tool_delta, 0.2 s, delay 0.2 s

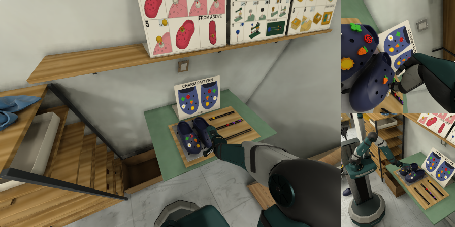R 267 656 377, 35 86 36, -24 -29 93, 16, tips 15 25 125, 15 69 126, 7 43 74. Base. Head 70 50. Camera 1618, 0 77 64, 100 0 0

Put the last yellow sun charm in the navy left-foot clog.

R519589502513510488500t500500500i500500499m500500500 B500500500
